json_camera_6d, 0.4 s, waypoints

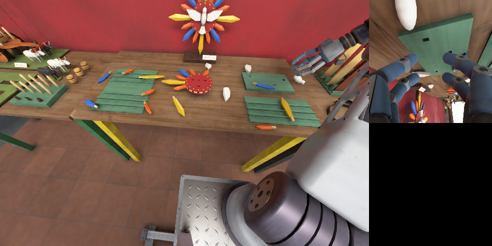R 577 -282 631, -53 31 79, -34 77 -53, 38, tips 19 -27 147, 18 27 146, -18 27 146, -18 -27 147. Base. Camera 1299, 0 -56 -83
{"arm": {"position": [0.577, -0.282, 0.631], "rotation": [0.777, 0.553, 0.302, -0.343, 0.773, -0.534], "gripper": 0.038, "thumb": [0.019, -0.027, 0.147], "index": [0.018, 0.027, 0.146], "middle": [-0.018, 0.027, 0.146], "ring": [-0.018, -0.027, 0.147]}, "base": [0.000, 0.000, 0.000]}

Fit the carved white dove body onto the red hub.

{"arm": {"position": [0.577, -0.281, 0.632], "rotation": [0.778, 0.552, 0.302, -0.342, 0.774, -0.533], "gripper": 0.038, "thumb": [0.019, -0.027, 0.147], "index": [0.018, 0.028, 0.146], "middle": [-0.018, 0.027, 0.147], "ring": [-0.018, -0.028, 0.147]}, "base": [0.000, -0.018, 0.000]}
